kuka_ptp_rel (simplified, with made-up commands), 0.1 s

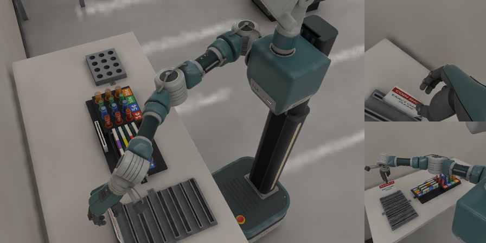R joints 87 -7 -80 39 -129 73 -124, 737 109 156, -4 0 -100, 99 -14 -4, 25, tips 14 27 124, 23 68 125, 6 67 125, -10 40 66, -21 39 60. Torso joints 704. Base. Camera 784 588 1179, -32 -52 -79, -86 51 1

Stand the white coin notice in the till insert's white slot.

PTP_REL {A1 -0.89, A2 0.60, A3 -0.52, A4 1.39, A5 -0.47, A6 -0.25, A7 1.08}
GRIP(20.6)
SET_thumb({thumb_x 0.8, thumb_y 3.8, thumb_z -0.1})
SET_index({index_x 0.0, index_y -4.1, index_z 0.0})
SET_middle({middle_x 0.1, middle_y -3.8, middle_z 0.0})
